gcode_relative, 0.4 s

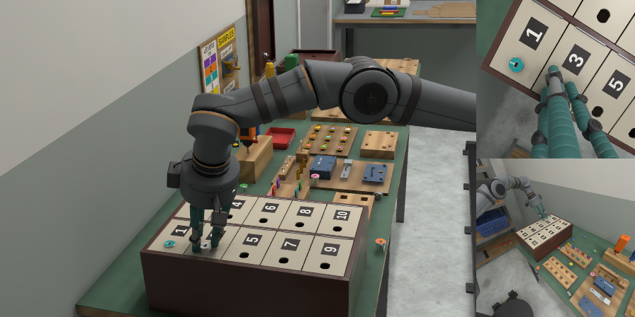R 719 228 155, 25 -25 -93, -30 -94 17, 28. Base. Camera 315 1107 755, 31 -85 -41, -95 -32 -6

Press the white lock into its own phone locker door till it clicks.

G91 G1 X0.3 Y-0.3 Z-1.6 A0.0 B0.0 C0.0 S38.2
